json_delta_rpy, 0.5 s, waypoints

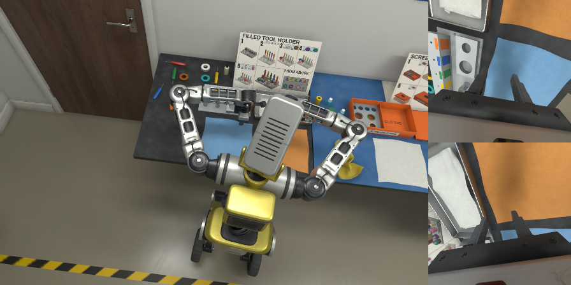R 433 -82 103, 18 1 -98, -98 -10 -18, 50. L 415 96 102, 17 1 -98, -98 -11 -17, 50. Base. Camera -487 112 1387, 49 6 -87, 22 -97 6

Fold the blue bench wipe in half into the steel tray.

{"right": {"position": {"x": -93.2, "y": 128.5, "z": -48.2}, "rotation": {"roll": -0.8, "pitch": 9.8, "yaw": 0.2}}, "left": {"position": {"x": -89.0, "y": 129.2, "z": -47.0}, "rotation": {"roll": -0.7, "pitch": 9.5, "yaw": -0.1}}, "base": {"forward": -0.1, "left": 0.0, "turn_left": 0.0}}
